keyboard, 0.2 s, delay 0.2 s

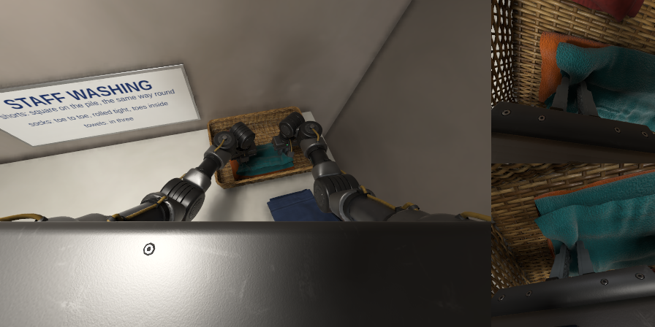R 171 769 454, -1 100 2, -96 0 -26, 14. L -13 768 405, 0 100 2, 97 0 26, 16. Base. Head 0 63. Camera 817, 0 89 45, 100 0 0

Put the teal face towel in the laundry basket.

R> d3 f1 w1 z14 L> a2 s1 z14
